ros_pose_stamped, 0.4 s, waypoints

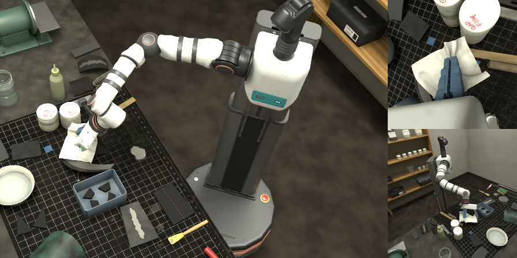R 314 -601 82, -7 -60 -80, -99 11 0, 2. Camera 1279 -134 1588, -59 -5 -80, -25 96 12
pose: {position: {x: 0.3145, y: -0.6015, z: 0.0816}, orientation: {x: 0.632, y: -0.706, z: 0.212, w: 0.238}}
gripper: {position: 0.0019}

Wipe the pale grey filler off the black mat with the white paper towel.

pose: {position: {x: 0.3043, y: -0.5347, z: 0.1075}, orientation: {x: 0.566, y: -0.751, z: 0.205, w: 0.272}}
gripper: {position: 0.0003}
